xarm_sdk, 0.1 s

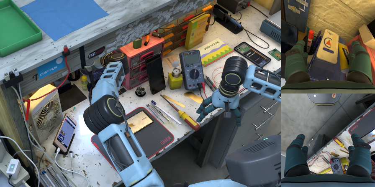R 409 46 195, 0 0 -100, 0 100 0, 112, tips 19 -66 131, 19 66 131, -19 66 131, -19 -66 131. L 698 543 156, 65 63 -42, 76 -52 40, 112, tips 19 66 131, 19 -66 131, -19 -66 131, -19 66 131. Camera -345 278 1158, 65 3 -76, 10 -99 4
right.set_servo_cartesian([408.9, 46.2, 195.3, -179.9, -0.1, -180.0])
right.set_gripper_position(850)
right.move_thumb(18.6, -65.8, 131.2)
right.move_index(18.6, 65.7, 131.2)
right.move_middle(-18.6, 65.7, 131.2)
right.move_ring(-18.6, -65.7, 131.2)
left.set_servo_cartesian([697.7, 542.8, 155.6, 136.8, -54.6, 93.0])
left.set_gripper_position(850)
left.move_thumb(18.6, 66.5, 130.9)
left.move_index(18.6, -66.1, 131.2)
left.move_middle(-18.6, -65.9, 131.2)
left.move_ring(-18.6, 66.5, 130.9)

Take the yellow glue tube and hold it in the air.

right.set_servo_cartesian([409.0, 46.3, 195.3, -179.9, 0.0, -180.0])
left.set_servo_cartesian([681.4, 527.0, 155.0, 137.2, -54.5, 92.7])
left.move_thumb(18.6, 66.4, 130.9)
left.move_index(18.6, -66.2, 131.2)
left.move_middle(-18.6, -65.8, 131.3)
left.move_ring(-18.6, 65.7, 131.2)
